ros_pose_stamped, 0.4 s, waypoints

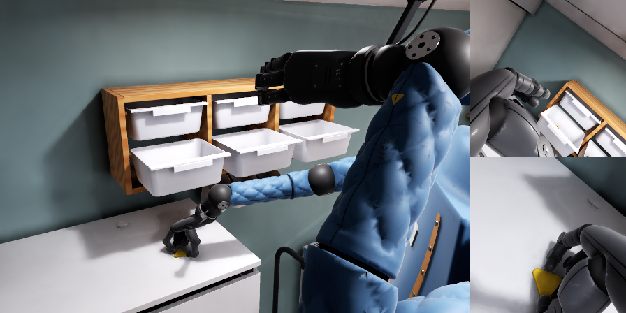R 689 -187 1207, 4 21 -98, 97 -25 -1, 16, tips 17 23 107, 26 68 109, 6 44 69, -13 41 61. L 348 112 1762, 16 -95 -27, -99 -16 -2, 96, tips 17 13 122, 29 -106 124, 6 -107 125, -18 -107 121. Camera 318 675 1827, 22 -92 -32, -97 -24 0
right_pose: {position: {x: 0.6895, y: -0.1870, z: 1.2070}, orientation: {x: -0.786, y: -0.610, z: -0.080, w: 0.069}}
right_gripper: {position: 0.0161}
right_thumb: {thumb_x: 0.0172, thumb_y: 0.0233, thumb_z: 0.1074}
right_index: {index_x: 0.0259, index_y: 0.0678, index_z: 0.1091}
right_middle: {middle_x: 0.0056, middle_y: 0.0440, middle_z: 0.0689}
right_ring: {ring_x: -0.0133, ring_y: 0.0406, ring_z: 0.0611}
left_pose: {position: {x: 0.3476, y: 0.1117, z: 1.7617}, orientation: {x: 0.602, y: -0.524, z: 0.464, w: 0.384}}
left_gripper: {position: 0.0960}
left_thumb: {thumb_x: 0.0168, thumb_y: 0.0126, thumb_z: 0.1220}
left_index: {index_x: 0.0291, index_y: -0.1059, index_z: 0.1235}
left_middle: {middle_x: 0.0056, middle_y: -0.1069, middle_z: 0.1246}
left_ring: {ring_x: -0.0180, ring_y: -0.1070, ring_z: 0.1210}

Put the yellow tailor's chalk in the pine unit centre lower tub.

right_pose: {position: {x: 0.6791, y: -0.1847, z: 1.2389}, orientation: {x: -0.789, y: -0.604, z: -0.098, w: 0.051}}
right_gripper: {position: 0.0124}
right_thumb: {thumb_x: 0.0174, thumb_y: 0.0247, thumb_z: 0.1065}
right_index: {index_x: 0.0258, index_y: 0.0635, index_z: 0.1078}
right_ring: {ring_x: -0.0132, ring_y: 0.0413, ring_z: 0.0605}
left_pose: {position: {x: 0.3485, y: 0.1117, z: 1.7615}, orientation: {x: 0.602, y: -0.524, z: 0.464, w: 0.384}}
